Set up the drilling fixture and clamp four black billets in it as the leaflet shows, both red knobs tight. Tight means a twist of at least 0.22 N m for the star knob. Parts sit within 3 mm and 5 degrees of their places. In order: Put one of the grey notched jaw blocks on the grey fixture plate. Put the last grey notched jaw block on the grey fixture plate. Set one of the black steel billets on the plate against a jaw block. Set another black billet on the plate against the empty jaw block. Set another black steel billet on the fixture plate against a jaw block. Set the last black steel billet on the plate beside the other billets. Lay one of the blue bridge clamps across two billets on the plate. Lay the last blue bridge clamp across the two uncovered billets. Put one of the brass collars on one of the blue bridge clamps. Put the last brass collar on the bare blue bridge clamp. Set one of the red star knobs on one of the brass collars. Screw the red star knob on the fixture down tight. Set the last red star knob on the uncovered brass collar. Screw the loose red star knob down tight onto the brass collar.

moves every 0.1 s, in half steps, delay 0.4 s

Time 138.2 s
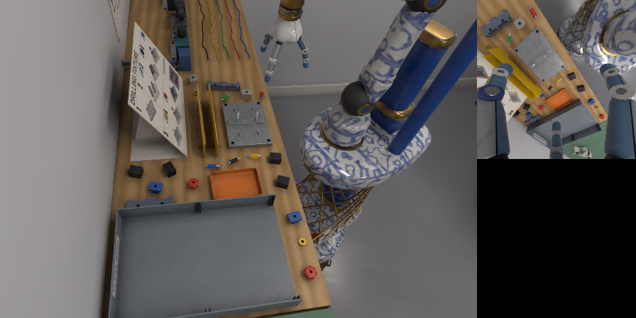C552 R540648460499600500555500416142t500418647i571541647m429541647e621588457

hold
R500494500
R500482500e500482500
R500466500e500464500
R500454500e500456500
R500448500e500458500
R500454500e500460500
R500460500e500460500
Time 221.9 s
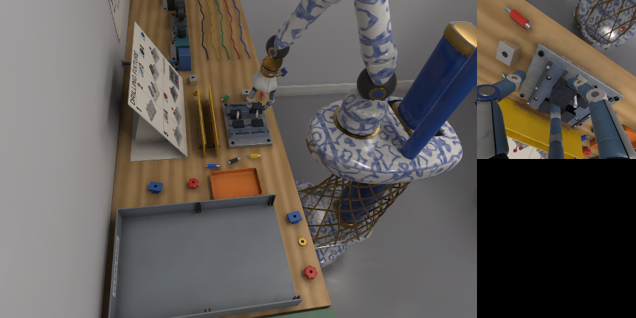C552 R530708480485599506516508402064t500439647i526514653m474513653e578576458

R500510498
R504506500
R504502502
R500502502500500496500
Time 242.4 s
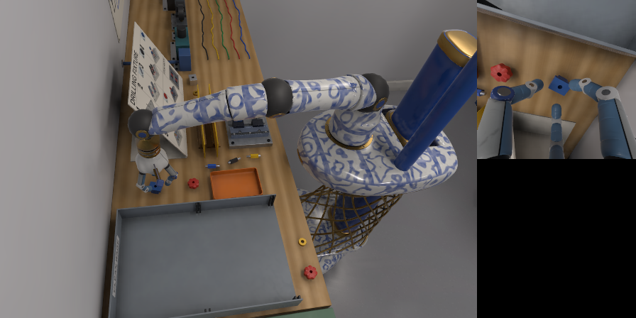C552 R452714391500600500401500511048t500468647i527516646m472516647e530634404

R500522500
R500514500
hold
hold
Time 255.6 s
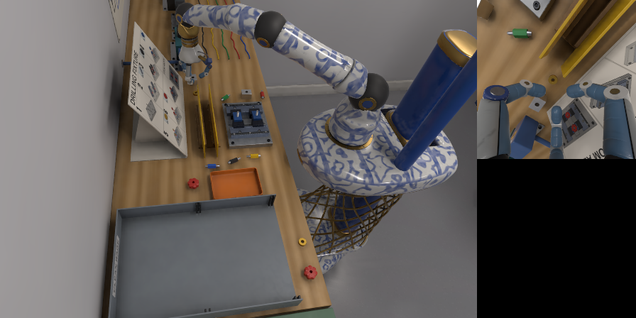C552 R469710507506600495406504466035t500471635i520512632m480512632e529627465

hold
hold
R502506502
R503514506
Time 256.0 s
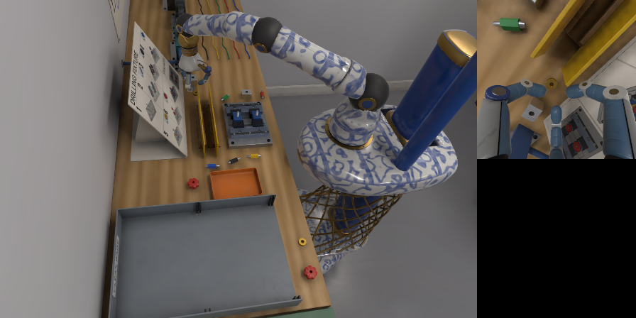C552 R469716507506600495406504466034t500474633i521513632m478512632e529629465

R505526509
R505534511
R503538506
R502538504
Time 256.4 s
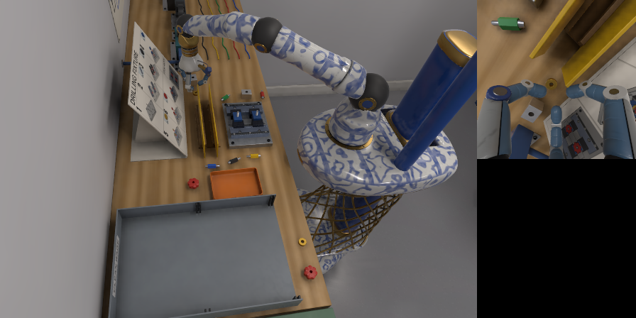C552 R469717507505600495406503466034t500475633i521513632m478512632e529629465

R502530502
R500518500
hold
R500502500
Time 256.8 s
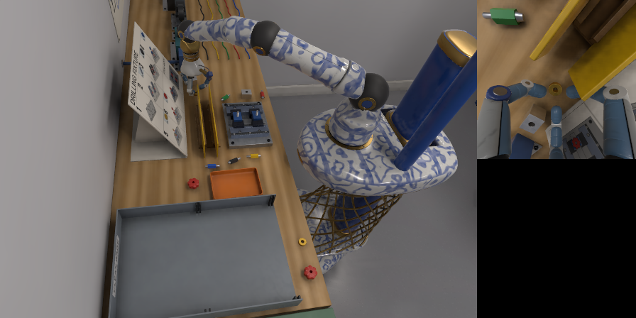C552 R470723509505600495406503466034t500475633i521513632m478512632e528633467

hold
hold
Rt500504500i496497500m504498501
hold
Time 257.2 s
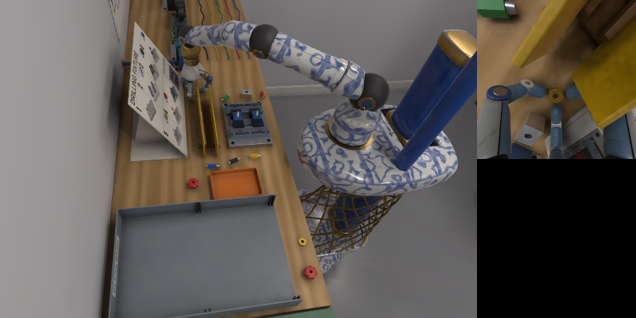C552 R470728509505600496406503466034t500475633i521513632m479512632e528636467

Rt500504500
Rt500504500i496498500m504498500
Ri496498500m504498500
Rt500498500i501500500m504498500
Ri501500500m504498501
Rt500503498i496497497m503499498
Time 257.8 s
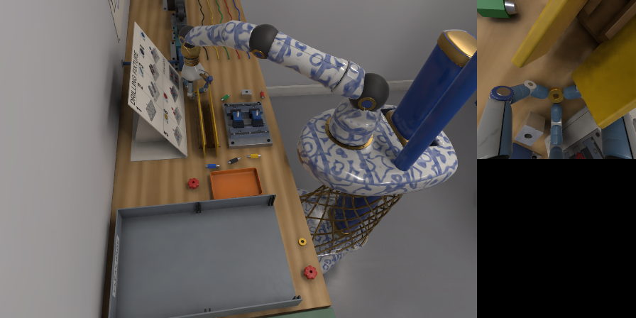C552 R470728509505600496406503466025t500479633i518510632m482510632e528636467

Rt500510495i488493492m509495493
Rt500515492i482490487m515492488
R500496500t500514492i482489487m516491487
R500490500
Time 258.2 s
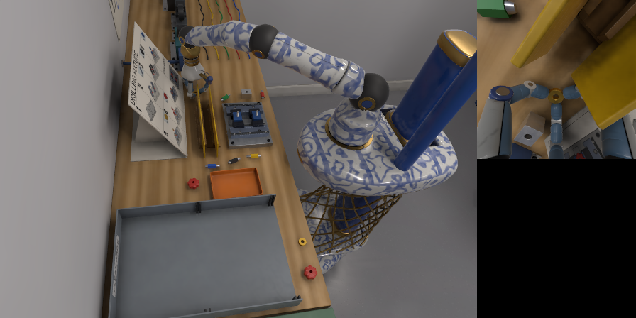C552 R470728509505600495406503466021t500479632i517510632m487508632e528636467

R500478500t500510494i487491491m513493490
R502462500t500509495i488491492m512494491
R502442500
R500424498e507462487
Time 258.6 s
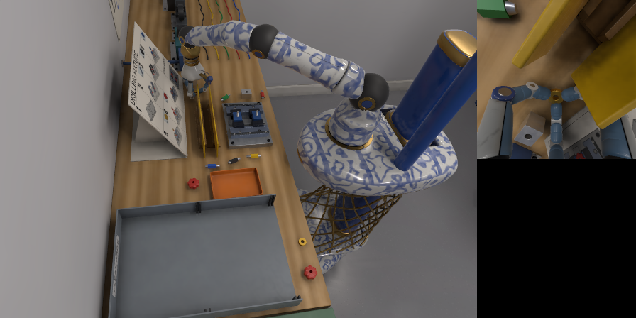C552 R470728509505600495406503466018t500481632i514510632m487507631e528636467

R505414492
R516414484t500510494i487491490m513493490
R529420475t500511493i486490489m515492489
R540436462t500513492i484489487m516492487
